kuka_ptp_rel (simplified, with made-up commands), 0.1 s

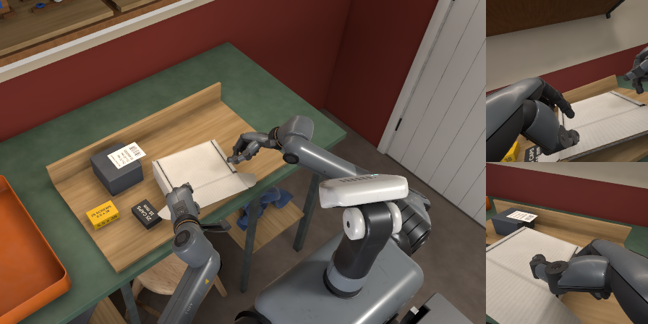R joints 9 50 -12 122 50 -64 49, 564 -213 120, 2 48 -88, 100 -5 0, 0, tips 77 44 99, 24 57 123, 6 44 75, -13 40 67. L joints 17 37 -51 123 -17 -48 80, 535 -13 135, 42 -47 -77, -86 6 -51, 9, tips 17 -28 124, 25 -64 125, 6 -43 75, -13 -40 67. Torso joints 673. Base. Camera -96 396 1167, 48 -45 -76, -63 -77 6

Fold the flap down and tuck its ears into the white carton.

R: PTP_REL {A1 -1.80, A2 0.03, A3 0.96, A4 1.28, A5 -0.83, A6 -0.13, A7 1.45}
R: GRIP(0.6)
L: PTP_REL {A1 1.69, A2 3.06, A3 1.33, A4 0.38, A5 8.07, A6 -0.22, A7 -1.28}
L: GRIP(9.8)
